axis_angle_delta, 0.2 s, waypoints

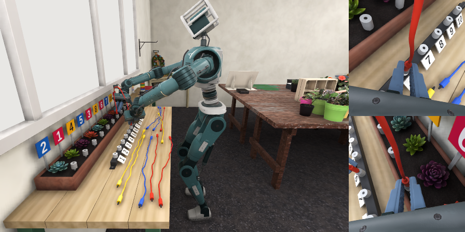R 585 116 101, 18 68 -71, 97 -26 0, 12. L 472 239 67, 35 -62 -70, -87 -50 0, 12. Base. Camera 235 1273 466, -2 -94 -33, -100 2 1

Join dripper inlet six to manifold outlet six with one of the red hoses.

right position: 0.1 -0.3 -3.4; rotation: -0.87 0.50 0.03 3.7; gripper: 0.0
left position: -0.3 0.4 -2.9; rotation: 0.64 0.77 0.04 3.2; gripper: 0.0
base: -0.1 0.0 0.0
